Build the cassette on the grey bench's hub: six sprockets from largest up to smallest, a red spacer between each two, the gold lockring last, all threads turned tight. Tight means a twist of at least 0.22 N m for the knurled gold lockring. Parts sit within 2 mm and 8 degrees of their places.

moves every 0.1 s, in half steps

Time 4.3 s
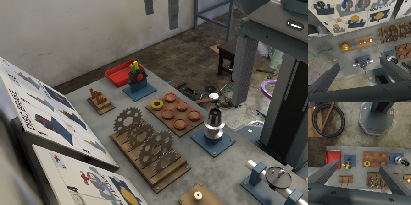C540 R497574433500600500551500414128e483520516 L538565312500600500449500586128e621512298

R501498502 L501498502
B495502500
B482506500
B468510500
B459513500
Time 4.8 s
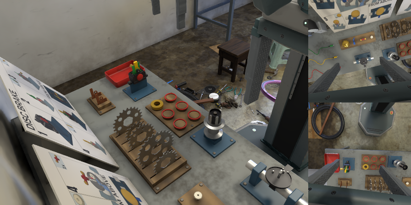C540 R503575435501600500551500414128e491520518 L543566313501600500449500586128e628511300

B460513500
B470510500
B486504500
R483510496
hold
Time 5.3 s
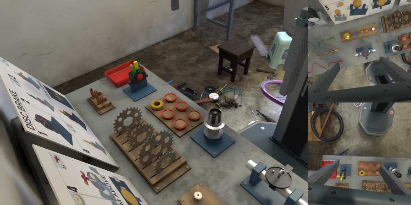C540 R517575438500600501551500414128e503520520 L557566316500600500449500586128e640512303

hold
hold
hold
hold
hold
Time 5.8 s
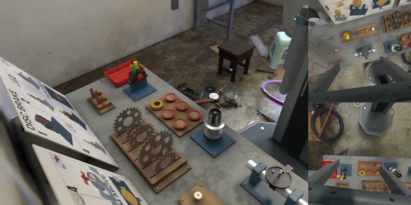C540 R518574438500600500551500414128e503520521 L558565316500600500449500586128e641511303

hold
hold
hold
hold
hold
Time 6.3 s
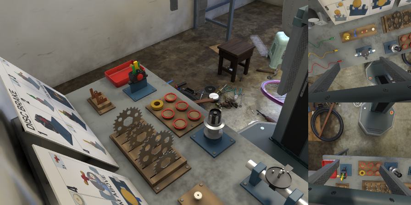C540 R517574438500600500551500414128e503520521 L558565316500600500449500586128e641512303

R496504479499514498500 L511498488
R491510456496532498500 L521500473
R488514435493560493500 L531500462
R487514426491586489500e494498457 L531500462
R484514421490606485500e498492454 L525498472
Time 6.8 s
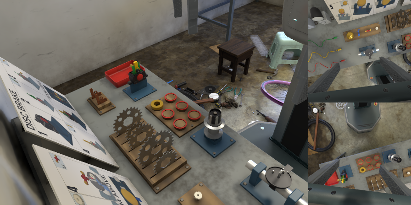C540 R515577427504600496515495401128e502520515 L562566310500600500449500586128e645514301

R481514417491618482500e499490456 L517496485
R478514415493622478500e498494452 L510496494
R475514414494624475500e496498453
R473514415497624473500e496500453
R471514416498624471500e498500452
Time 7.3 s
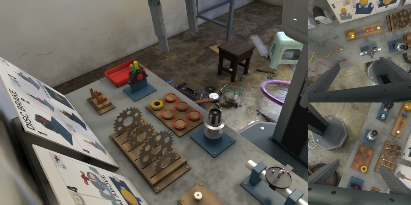C540 R510580408513598485430499428128e502518505 L563565308500600500449500586128e647514300

R471516419502622468500e498502452
R469516420502622466500e498504452
R469518423504620462500e498506452
R468518426506620461500
R467520429509618457500
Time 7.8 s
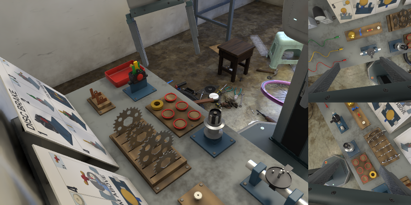C540 R503585391521594474404524511128e502518494 L564565308500600500449500586128e647514300

R468520430512618455500
R471520431514616451500
R473522434515614448500e502512447
R474524436517612447500
R475524438520612445500
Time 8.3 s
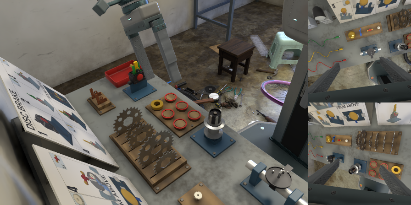C540 R496590376529588463460546579128e502520483 L564565308500600500449500586128e647514300

R478526438522610441500
R481528439523608439500
R484532440525606437500
R485536441527604434500
R488540444527598434500
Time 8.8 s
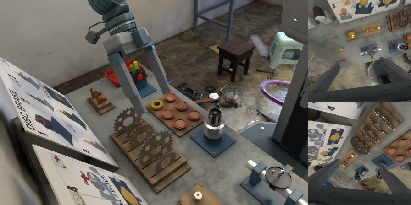C540 R492597362536581454549526583128e503525472 L564565308500600500449500586128e647514300

R491548447526588436500
R491554456519564455500
R494558464512538474500
R497548480505516490500
R499534491
